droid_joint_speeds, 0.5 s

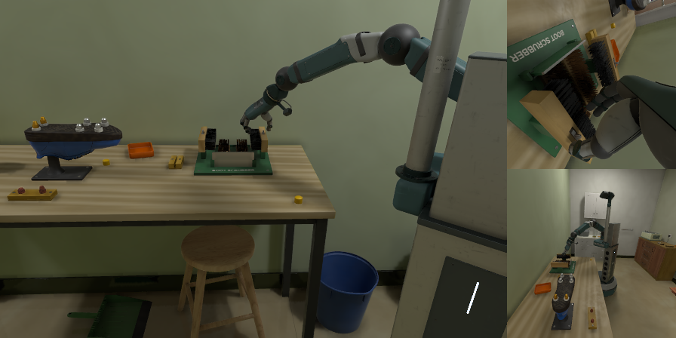R joints -85 56 61 23 -52, 137 759 125, 49 20 -85, -57 81 -13, 55, tips 15 11 125, 21 81 126, 4 81 126. Torso joints 588. Base. Camera -888 27 522, 74 54 -40, 60 -80 2

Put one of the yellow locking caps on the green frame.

[-0.12, -0.60, 0.90, -0.26, 0.56, 0.62, 0.000, 0.006, -0.002, 0.000, -0.008, -0.002, 0.000, -0.006, -0.002, 0.000, 0.000, 0.000, 0.000]
